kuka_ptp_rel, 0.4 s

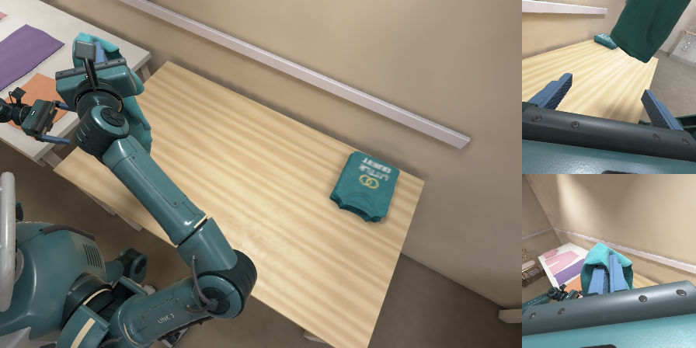R joints 136 37 -83 101 -89 38 41, 436 21 1455, 64 76 -9, 77 -64 1, 5. L joints 111 102 -113 115 -22 52 -79, 391 301 1080, 42 -88 -23, -90 -43 1, 110. Torso joints 379. Base. Camera 192 -465 1844, 41 21 -89, 51 -86 3

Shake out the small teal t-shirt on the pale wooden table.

R: PTP_REL {A1 1.29, A2 -0.67, A3 -0.04, A4 -2.06, A5 2.81, A6 0.50, A7 -2.19}
R: GRIP(6.7)
L: PTP_REL {A1 0.97, A2 -0.49, A3 -1.84, A4 -1.71, A5 5.38, A6 2.04, A7 -4.60}
